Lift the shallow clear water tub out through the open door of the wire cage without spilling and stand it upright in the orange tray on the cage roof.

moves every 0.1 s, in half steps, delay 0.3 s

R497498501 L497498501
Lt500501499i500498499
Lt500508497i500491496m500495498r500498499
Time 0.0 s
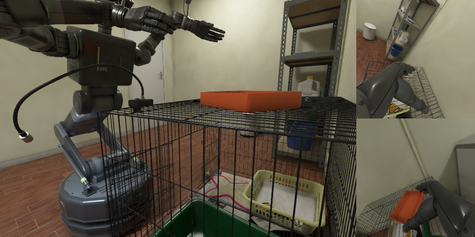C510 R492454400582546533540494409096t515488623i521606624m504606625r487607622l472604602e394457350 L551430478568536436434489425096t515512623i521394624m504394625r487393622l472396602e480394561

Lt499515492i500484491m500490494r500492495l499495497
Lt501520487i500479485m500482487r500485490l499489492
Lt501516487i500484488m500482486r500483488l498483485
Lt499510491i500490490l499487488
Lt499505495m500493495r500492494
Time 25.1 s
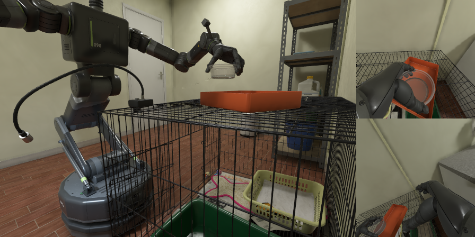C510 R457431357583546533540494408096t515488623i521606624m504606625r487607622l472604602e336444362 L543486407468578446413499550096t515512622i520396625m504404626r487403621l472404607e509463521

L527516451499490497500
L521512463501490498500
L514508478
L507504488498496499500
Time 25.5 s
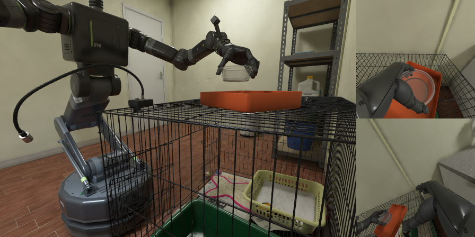C510 R457431357583546533540494408096t515488623i521606624m504606625r487607622l472604602e336444362 L549489395472577443410500544096t515512622i520397625m504404626r487403621l472404607e507461505

L505502496498498499500
L502498501
hold
hold
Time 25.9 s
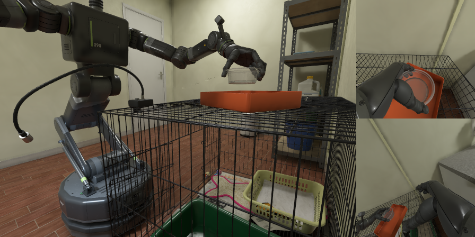C510 R457431357583546533540494408096t515488623i521606624m504606625r487607622l472604602e335444362 L552491389475578442408500540096t515512622i520397625m504404626r487403621l472404607e506460497

hold
hold
hold
L500494504
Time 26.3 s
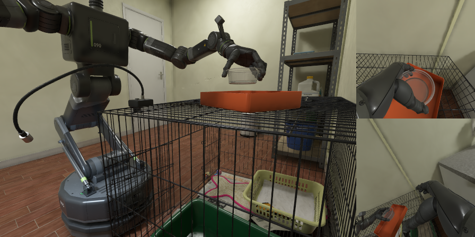C510 R457431357583546533540494408096t515488623i521606624m504606625r487607622l472604602e335444362 L553491389475578442408500539096t515512622i520397625m504404626r487403621l472404607e506460497

Li500506502
hold
hold
hold
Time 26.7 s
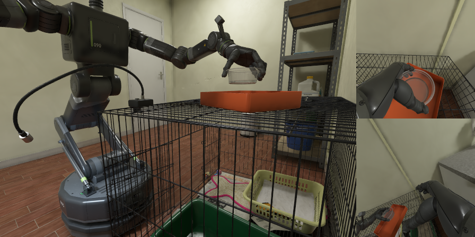C510 R457431357583546533540494408096t515488623i521606624m504606625r487607622l472604602e335444362 L553491389475578442408500539096t515512622i520396625m504404626r487403621l472404607e506460497

L498502503
L498510503
L497524505
L497536505
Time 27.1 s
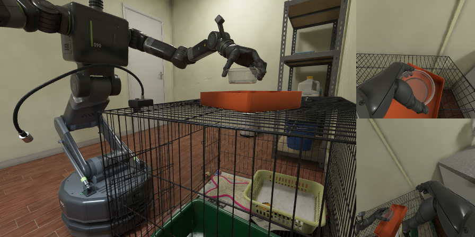C510 R457431357583546533540494408096t515488623i521606624m504606625r487607622l472604602e335444362 L553491389475578442408500539096t515512622i521395624m504404626r487403621l472404607e506460497

L496550507
L497554505
L497550505
L498542503
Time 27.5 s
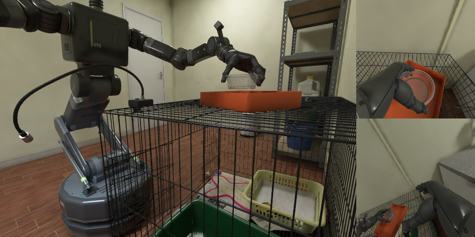C510 R457431357583546533540494408096t515488623i521606624m504606625r487607622l472604602e335444362 L552495389475578442408500539096t515512622i521395624m504405626r487403621l472404607e505461497

L499528502
L499520502
L501512503
L501508503
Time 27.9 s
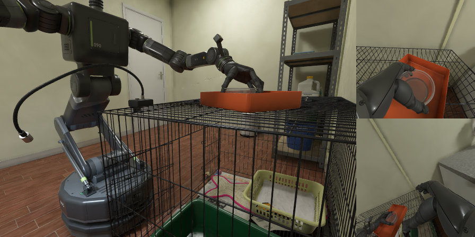C510 R457431357583546533540494408096t515488623i521606624m504606625r487607622l472604602e335444362 L552506390475578442408500539096t515512622i521395624m504405626r487403621l472404607e503465497

hold
L498502503
hold
hold
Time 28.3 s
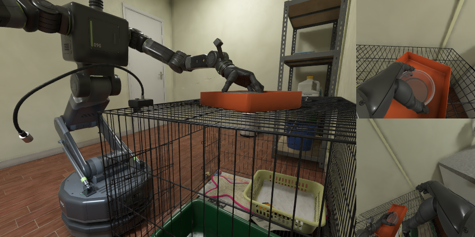C510 R457431357583546533540494408096t515488623i521606624m504606625r487607622l472604602e335444362 L552509389476578442408500539096t515512622i521395624m504405626r487403621l472404607e502466496

Lt500494501i499506502m500503500
Lt500498501i500502501m500501500l500499500
Lt500501500i500499500m500499500r500499500
Lt500502500i500499500m500499500r500498500
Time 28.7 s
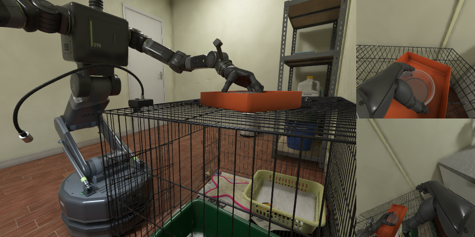C510 R457431357583546533540494408096t515488623i521606624m504606625r487607622l472604602e336444362 L552509390476578442408501539096t515512622i521395624m504405626r487403621l472404607e502466496

Li499498499m500498500r500497500l500498499
Lt499500500i499498499m500498500r500497500l500498499
Lt500501499i499496497m500493500r500493500l500494497
Lt499504497i499489492m500486496r500486496l500490494
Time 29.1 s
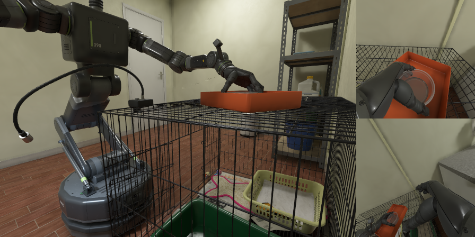C510 R457431357583546533540494408096t515488623i521606624m504606625r487607622l472604602e336444362 L552509390476578442408501539096t516517621i522392623m504402626r487402621l472403606e502466496

Lt499506495i499486490m500486495r500486495l500487491
Lt500504496i500488491m500491495
L501494503t500502498i500495495m500493495r500493496l500493495
L501486503t500504497i500498498m500492495r501493495l499491492
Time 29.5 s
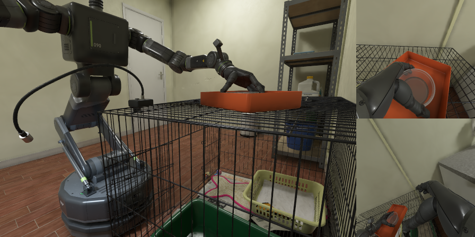C510 R457431357583546533540494408096t515488623i521606624m504606625r487607622l472604602e336444362 L552510390476578442408500539096t516519620i521387621m504394625r487393620l472397603e502466496

L502474501i500501500m500494496
L499452502i500502502l499496496
L497434505l499497497
L489416514t500501500e517486525
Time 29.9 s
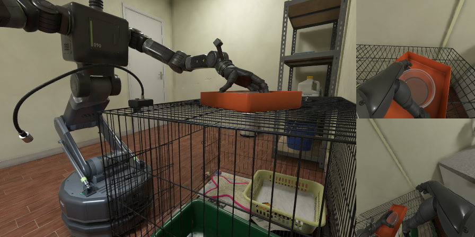C510 R457431357583546533540494408096t515488623i521606624m504606625r487607622l472604602e336444362 L552509390475578442408500539096t515526615i521377612m504380617r487380613l473386595e502466496

L480406525i500501501
L465410540
L458422551
L453440555
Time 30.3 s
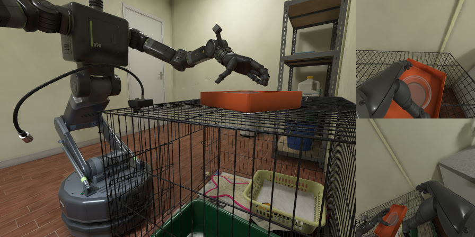C510 R457431357583546533540494408096t515488623i521606624m504606625r487607622l472604602e335444362 L551495391476578442408500539096t515527614i521379614m504379616r488378612l472386595e505463499

L455456552
L465472540l499497497
L478484527
L490492512
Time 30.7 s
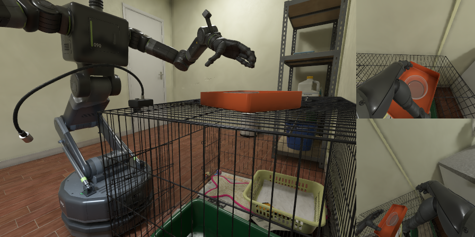C510 R457431357583546533540494408096t515488623i521606624m504606625r487607622l472604602e335444362 L543481400476578442408501539096t515528614i521379615m504379616r488378612l472386595e508461511

hold
hold
hold
hold
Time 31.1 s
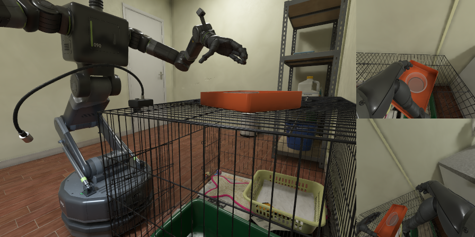C510 R457431357583546533540494408096t515488623i521606624m504606625r487607622l472604602e336444362 L539478405476578442408500539096t515528614i521379615m504379616r488378612l472386595e509461517

hold
hold
hold
hold
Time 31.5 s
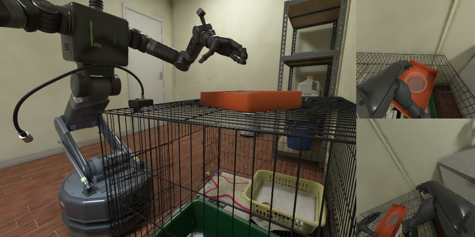C510 R457431357583546533540494408096t515488623i521606624m504606625r487607622l472604602e336444362 L539478405475578442408500539096t515528614i521379615m504379616r488378612l472386595e509461517

hold
hold
hold
hold
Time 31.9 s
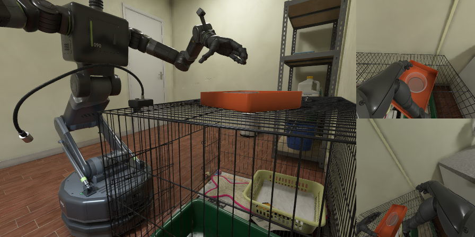C510 R457431357583546533540494408096t515488623i521606624m504606625r487607622l472604602e336444362 L539478405475578442408500539096t515528614i521379615m504379616r488378612l472386595e509461517

done
